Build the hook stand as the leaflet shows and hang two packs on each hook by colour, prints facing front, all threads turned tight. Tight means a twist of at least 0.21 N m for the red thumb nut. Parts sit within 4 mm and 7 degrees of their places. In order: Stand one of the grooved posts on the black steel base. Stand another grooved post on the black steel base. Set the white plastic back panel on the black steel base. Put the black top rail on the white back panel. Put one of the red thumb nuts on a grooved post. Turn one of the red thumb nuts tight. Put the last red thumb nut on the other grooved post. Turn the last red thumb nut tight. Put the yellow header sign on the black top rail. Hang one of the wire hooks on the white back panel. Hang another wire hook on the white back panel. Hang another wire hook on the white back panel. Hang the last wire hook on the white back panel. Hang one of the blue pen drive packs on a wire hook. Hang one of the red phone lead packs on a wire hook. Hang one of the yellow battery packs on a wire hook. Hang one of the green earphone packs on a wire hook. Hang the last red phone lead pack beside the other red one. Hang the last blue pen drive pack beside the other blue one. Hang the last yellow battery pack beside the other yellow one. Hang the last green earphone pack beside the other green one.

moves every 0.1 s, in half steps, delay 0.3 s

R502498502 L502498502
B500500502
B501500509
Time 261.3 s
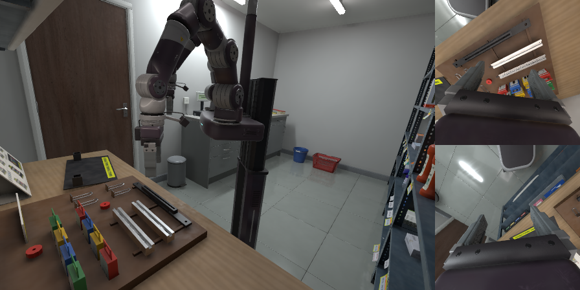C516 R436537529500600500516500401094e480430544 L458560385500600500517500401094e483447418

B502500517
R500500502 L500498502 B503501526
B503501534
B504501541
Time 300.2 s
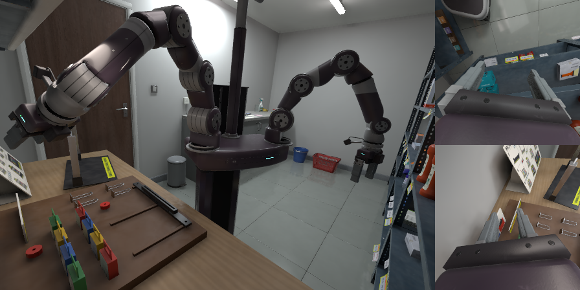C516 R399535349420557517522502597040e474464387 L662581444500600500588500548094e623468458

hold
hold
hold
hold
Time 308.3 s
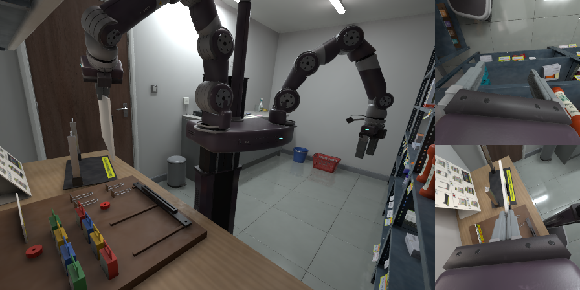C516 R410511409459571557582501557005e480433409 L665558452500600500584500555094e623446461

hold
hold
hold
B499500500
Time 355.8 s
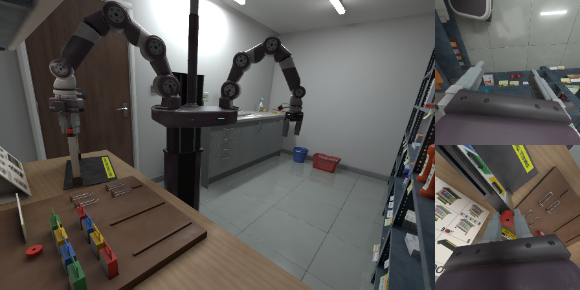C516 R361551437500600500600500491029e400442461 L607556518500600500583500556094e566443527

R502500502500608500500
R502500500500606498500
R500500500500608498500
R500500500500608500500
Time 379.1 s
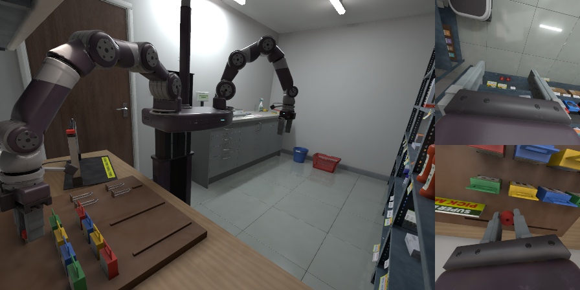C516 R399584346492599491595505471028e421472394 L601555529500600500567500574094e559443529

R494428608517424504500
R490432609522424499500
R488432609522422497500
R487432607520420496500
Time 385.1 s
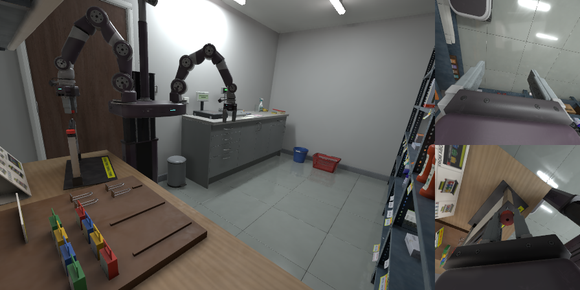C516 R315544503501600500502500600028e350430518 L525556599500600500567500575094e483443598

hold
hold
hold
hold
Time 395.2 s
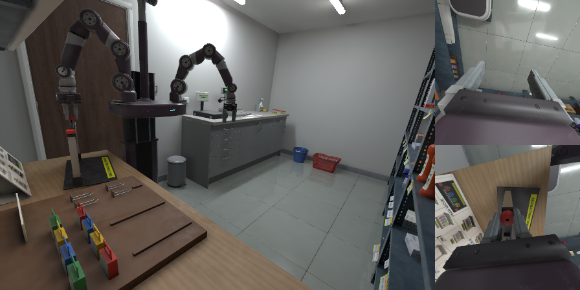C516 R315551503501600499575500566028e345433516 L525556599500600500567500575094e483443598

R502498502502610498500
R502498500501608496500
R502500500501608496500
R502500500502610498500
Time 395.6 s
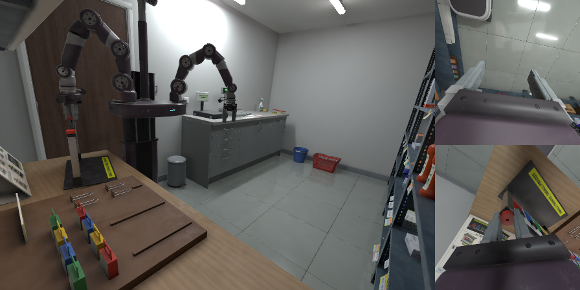C516 R315551503500600499598500478028e345433516 L525556599500600500567500575094e483443598

R502500500500608498500
R500498500500606498500
R500498498502608498500
R500498498502608498500
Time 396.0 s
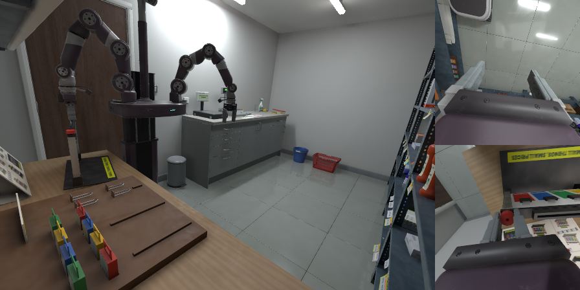C516 R315551503500600500558500419028e344433516 L525556599500600500567500575094e483443598

R500500500500608498500
R500500500500608498500
R502500500502610500500
R502500500502610500500
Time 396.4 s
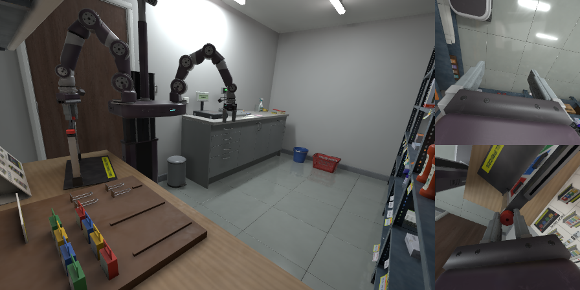C516 R315551503501600500480500402028e344433515 L525556599500600500567500575094e483443598

R500500500502608498500
R500500500502608498500
R502500500502606498500
R502500500502608498500
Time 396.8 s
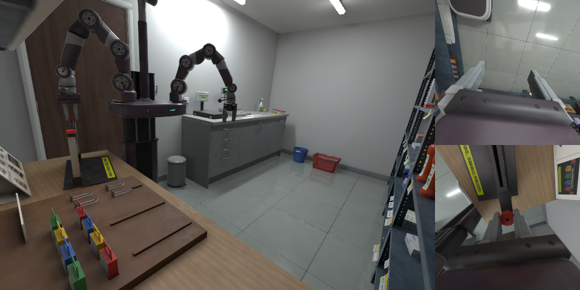C516 R315551503501600499409500459028e344433515 L525556599500600500567500575094e483443598

R502500500502608498500
R502500500502608498500
R502500500502606498500
R502500500500576498500
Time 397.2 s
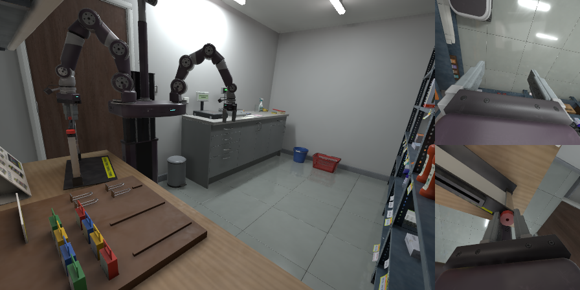C516 R315551503500600500408501539028e344433515 L525556599500600500567500575094e483443598

R502498500500532498500
hold
hold
hold
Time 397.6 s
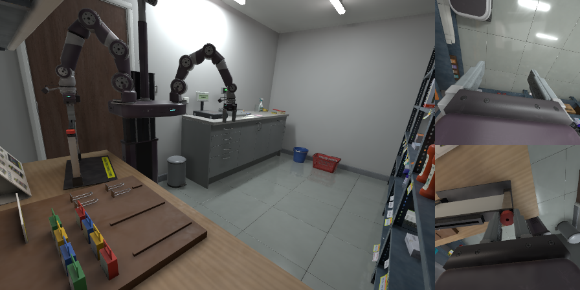C516 R315551503501600500441501581028e344433515 L525556599500600500567500575094e483443598

hold
R502498498
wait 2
R502498498498500498510
R502498498498500498508
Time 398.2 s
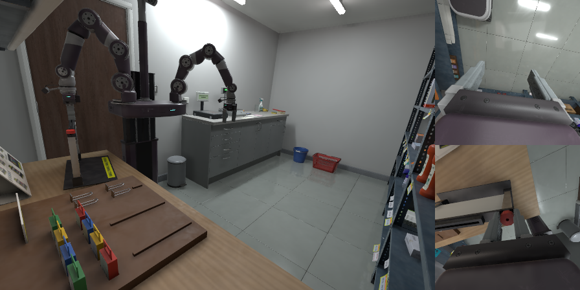C516 R315551503501600500442500581028e344433515 L525556599500600500567500575094e483443598

R500498500500498498500
R500500500500466500500
R500500500498420500500
R500500500498394500500
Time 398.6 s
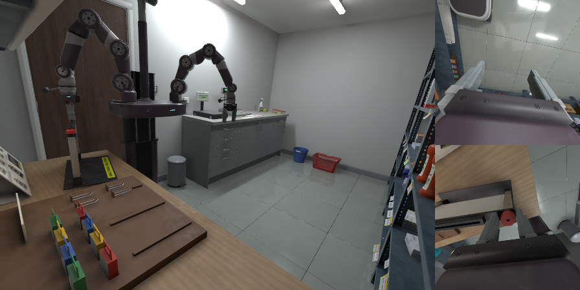C516 R315551503501600499442501581036e344432515 L525556599500600500567500575094e483443598

R500498500498386500500
R500498498498384500500
R500500500498386500500
R500500500498386500500
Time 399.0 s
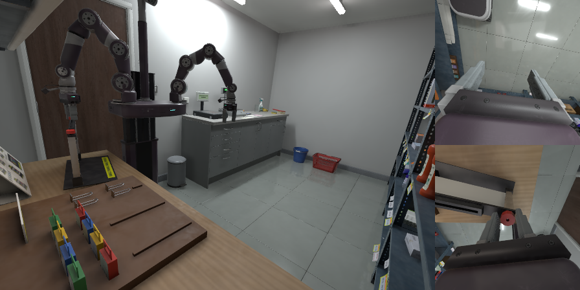C516 R315551503501600499409501543036e344433515 L525556599500600500567500575094e483443598

R498498500498386500500
R498498500498388500500
R500500500498388500500
R500500498500386500500
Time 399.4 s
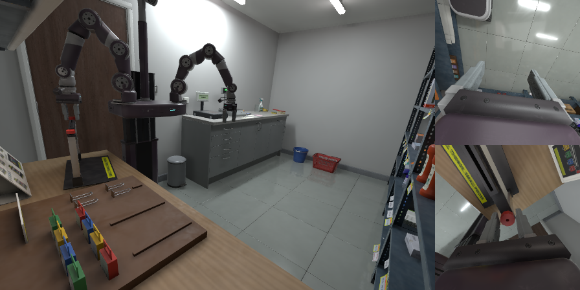C516 R315551503501600499415501447036e344433516 L525556599500600500567500575094e483443598

R500500498500386500500
R500500500498386500500
R500500500498386500500
R500498500498386500500
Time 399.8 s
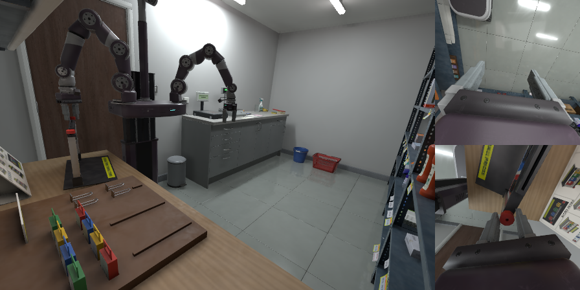C516 R315551503502600500476500403036e344433515 L525556599500600500567500575094e483443598

R500498500498388500500
R500500500498386500500
R500500500498384500500
R500500500498386500500
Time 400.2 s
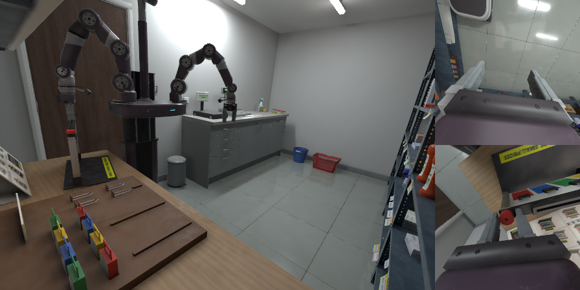C516 R315551503502600499559499419036e344433515 L525556599500600500567500575094e483443598

R500500500498386502500
R500498500498388502500
R500498500500388500500
R500500500500386500500
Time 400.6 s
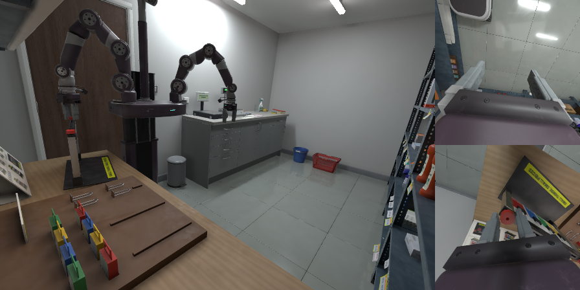C516 R315551503502600499600498494036e344433516 L525556599500600500567500575094e483443598

R500500500498386500500
R500498500496386501500
R500498500498388500464
R500500500498422502500
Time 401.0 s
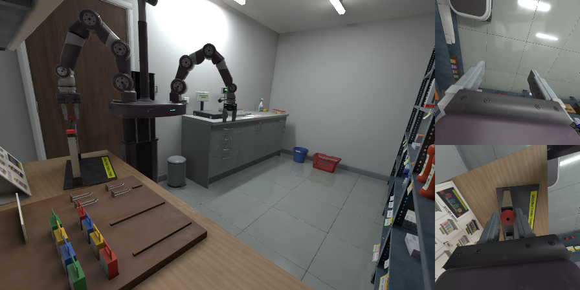C516 R315551503502600500568499573036e344433515 L525556599500600500567500575094e483443598

R500500500498468500500
R498500500500494500500
hold
R500500498500534500500
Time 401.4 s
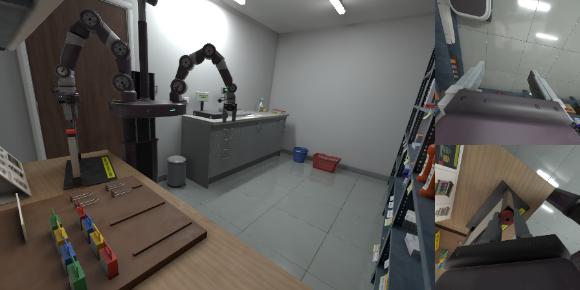C516 R315551503501600500497501600028e345433516 L525556599500600500567500575094e483443598

R500500498500582500500
R500500500502606500500
R500500500502612500500
R500500500502612500500
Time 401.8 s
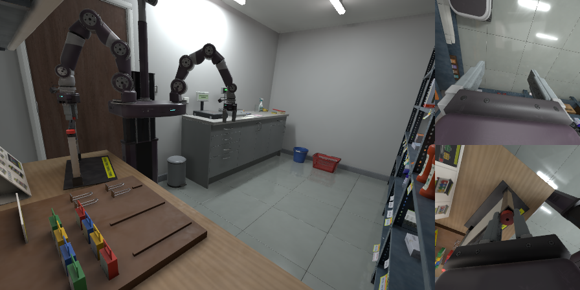C516 R315551503502600499515500599028e345433516 L525556599500600500567500575094e483443598

R500500500502614498500
R500500500502612498500
R502500500503612497500
R502500500503612497500
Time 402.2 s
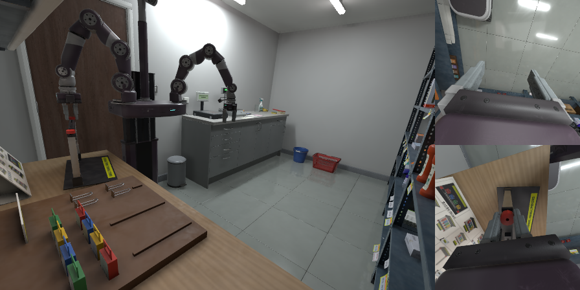C516 R315551503501600499579500561028e345433516 L525556599500600500567500575094e483443598

R502500500502612498500
R502500500500614498500
R502500500500614498500
R500500500500614498500
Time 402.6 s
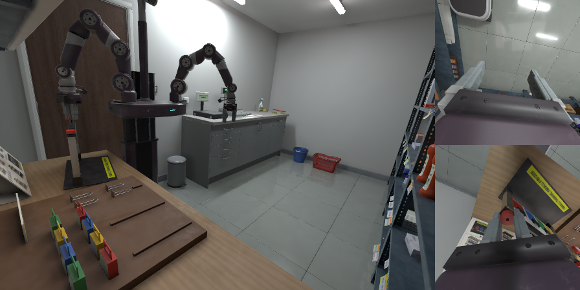C516 R315551503501600500595499470028e345433515 L525556599500600500567500575094e483443598

R500500498500614498500
R500500498502612498500
R500500498502612498500
R500500500500612500500
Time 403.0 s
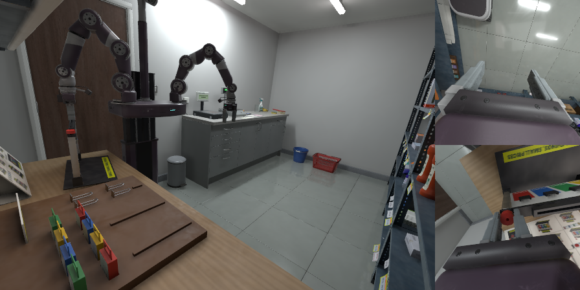C516 R315551503501600500538499407028e344433516 L525556599500600500567500575094e483443598

R502500500502612500500
R500500500502614500500
R500500500502612498500
R500500500502612498500
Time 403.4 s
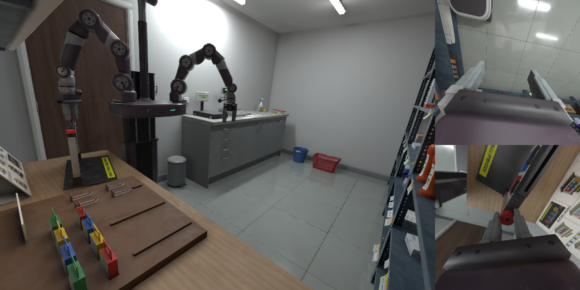C516 R315551503501600499454500411028e344433515 L525556599500600500567500575094e483443598

R500500500502612500500
R502500500502612500500
R500500500502612498500
R500500500502612498500
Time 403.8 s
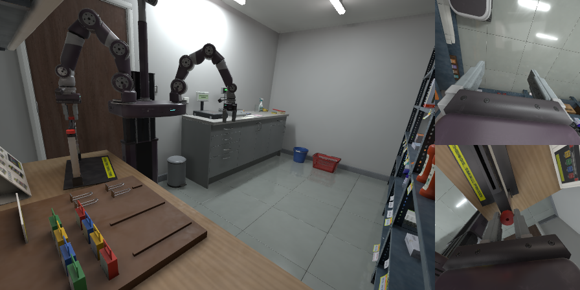C516 R315551503501600499402501478028e344433515 L525556599500600500567500575094e483443598

R500500500502612498500
R502500498500580500500
R502500498500534500500
hold
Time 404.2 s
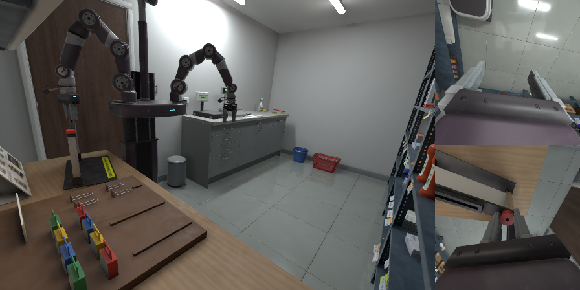C516 R315551503501600500420501559028e344433515 L525556599500600500567500575094e483443598

hold
hold
R500500500500500498510
R500500500500500498508
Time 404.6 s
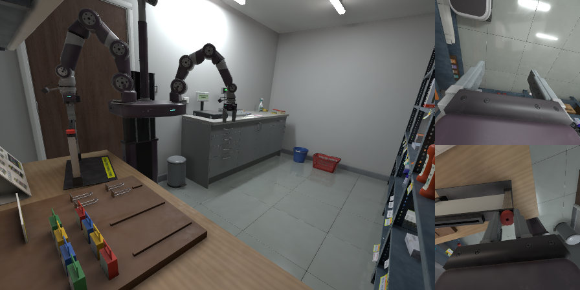C516 R315551503501600500437501578028e344433515 L525556599500600500567500575094e483443598

R500500498500498500500
R500500498498464500500
R500498500498418500500
R500498500498394500500
R500500500498386500500
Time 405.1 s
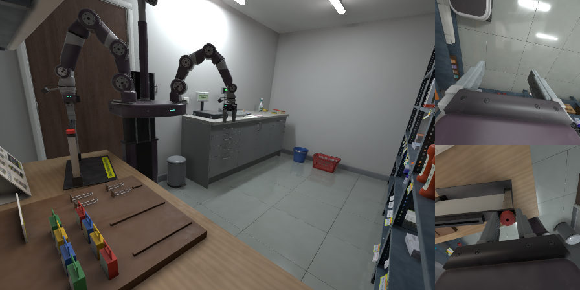C516 R315551503501600500434501575036e344433515 L525556599500600500567500575094e483443598

R500500500498386500500
R500498500498384500500
R500498500498386500500
R498500500498386500500
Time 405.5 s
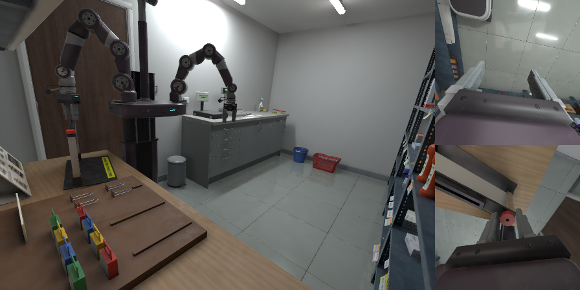C516 R315551503501600499400501504036e344433515 L525556599500600500567500575094e483443598

R498500500498386500500
R500500500498386500500
R502500500500386500500
R500500500500388500500
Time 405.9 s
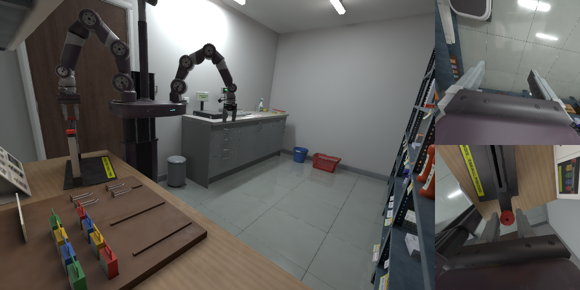C516 R315551503501600499425501434036e344433515 L525556599500600500567500575094e483443598

R500498500498386500500
R500498500498384500500
R500500500498386500500
R500500500498386500500
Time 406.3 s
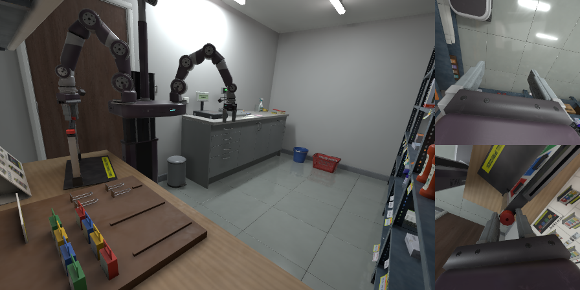C516 R315551503501600500503500400036e344433515 L525556599500600500567500575094e483443598

R500500500498388500500
R500500500500388500500
R500500500498384502500
R500498498498386502500
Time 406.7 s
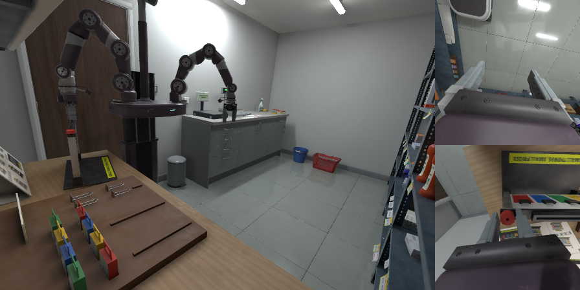C516 R315551503502600499585498448036e344433516 L525556599500600500567500575094e483443598

R500498500498386500500
R500500500498386500500
R498500500498388500500
R498498500498388500500
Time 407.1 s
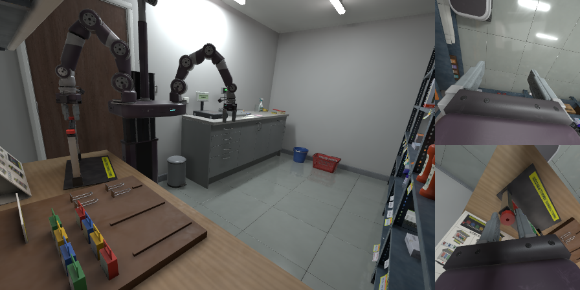C516 R315551503501600499595499532036e345433516 L525556599500600500567500575094e483443598

R500498500498386502500
R502500500498386502464
R500500500500420500500
R500500498500468500500
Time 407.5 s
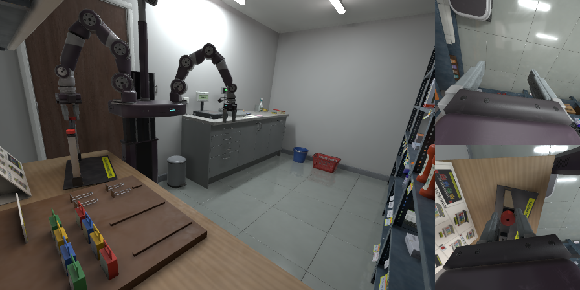C516 R315551503502600499546500589036e344433516 L525556599500600500567500575094e483443598

hold
R500498500500502500500
R500498500500534500500
R500500500500578500500
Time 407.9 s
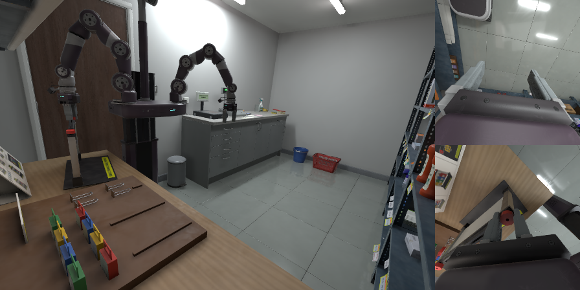C516 R315551503501600500489500599028e345433516 L525556599500600500567500575094e483443598

R500500500502602500500
R500500500502606500500
R500500500502608500500
R500500500502608498500
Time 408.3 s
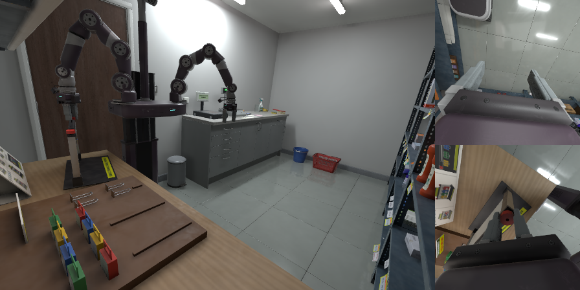C516 R315551503501600499528500596028e345433516 L525556599500600500567500575094e483443598

R500500500502608498500
R500500500502608498500
R502500500502608498500
R502500500502608498500
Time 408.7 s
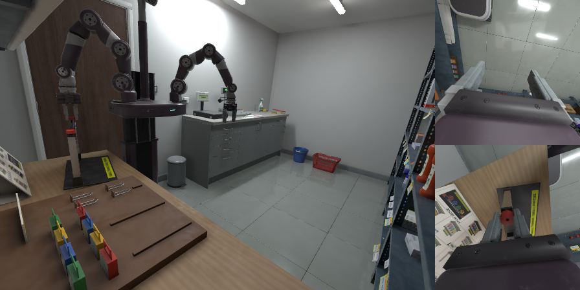C516 R315551503501600499585500553028e345433516 L525556599500600500567500575094e483443598

R502500500501608496500
R500500500501608496500
R500500500500608498500
R500500500500608498500
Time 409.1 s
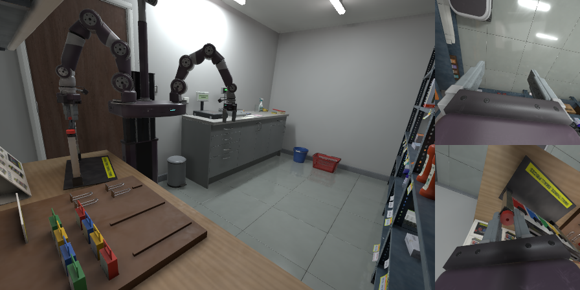C516 R315551503500600500593500463028e345433515 L525556599500600500567500575094e483443598

R500500500502608498500
R500498498502606500500
R500498498502608500500
R500500500502610500500
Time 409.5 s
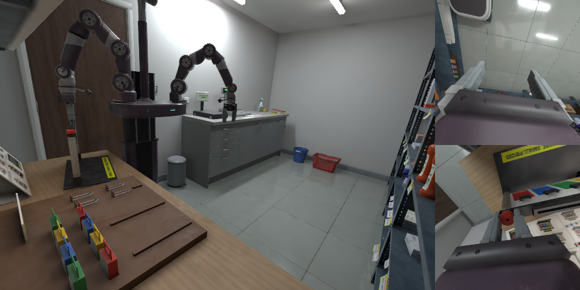C516 R315551503501600500535499406028e344433515 L525556599500600500567500575094e483443598

R502500500502606500500
R502500502502608500500
R500500502502608498500
R500500500502606498500
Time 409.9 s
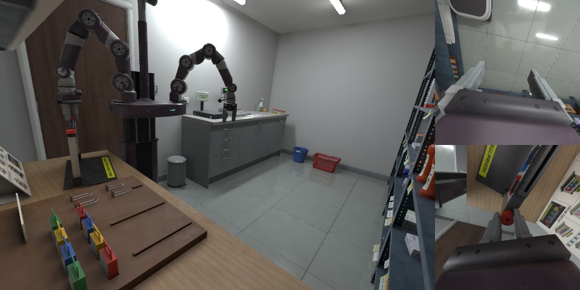C516 R315551503501600500464500407028e344433515 L525556599500600500567500575094e483443598

R502500500502606498500
R502500500502608498500
R502500500502610498500
R502500500502608498500
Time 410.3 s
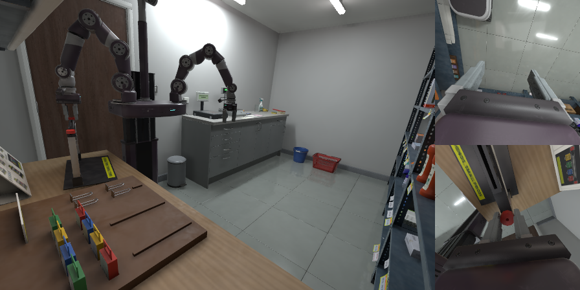C516 R315551503501600499407501463028e344433515 L525556599500600500567500575094e483443598

R500498500502608498500
R500498498502604498500
R500498498500576500500
R500498500500532500500
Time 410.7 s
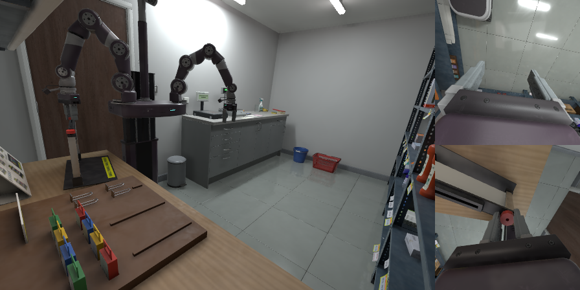C516 R315551503501600499411501545028e344433515 L525556599500600500567500575094e483443598

hold
hold
R500498498500500500510
R500498500500500500508
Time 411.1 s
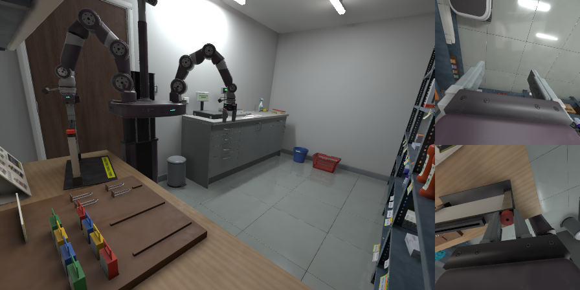C516 R315551503501600499446501584028e344433515 L525556599500600500567500575094e483443598

hold
R500500500
R500500498500486500500
R500500498500444500500
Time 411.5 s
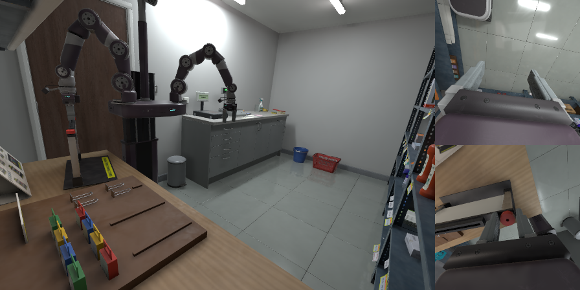C516 R315551503501600500446501584036e344433515 L525556599500600500567500575094e483443598

R500500500498408500500
R500500500498394500500
R500498500498390500500
R500498500498390500500
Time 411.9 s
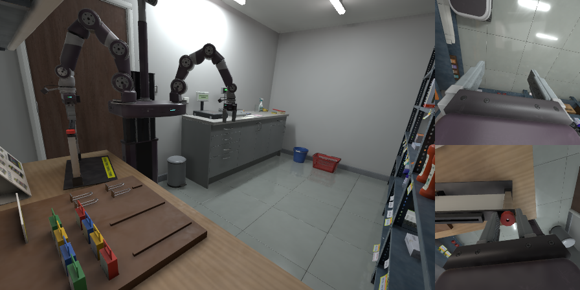C516 R315551503501600500425501566036e344433515 L525556599500600500567500575094e483443598

R500500500498392500500
R500500500498390500500
R500500500500390500500
R500498500500390500500
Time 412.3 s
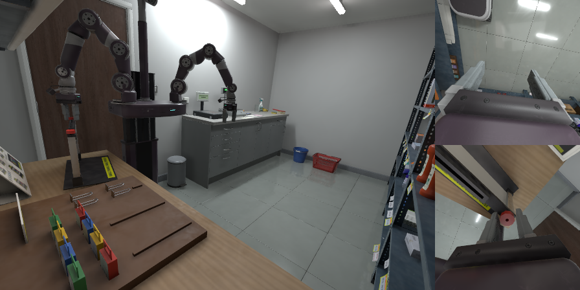C516 R315551503501600499401501488036e344433515 L525556599500600500567500575094e483443598

R500498500498392500500
R500500500498392500500
R500500500498392500500
R500500500498390500500
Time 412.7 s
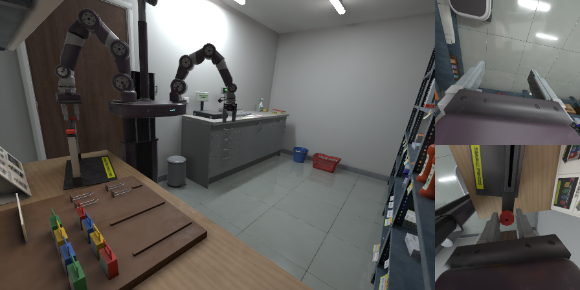C516 R315551503501600499452500413036e344433515 L525556599500600500567500575094e483443598

R500500500500392500500
R500500500500392500500
R500500500498392500500
R500498500498390500500
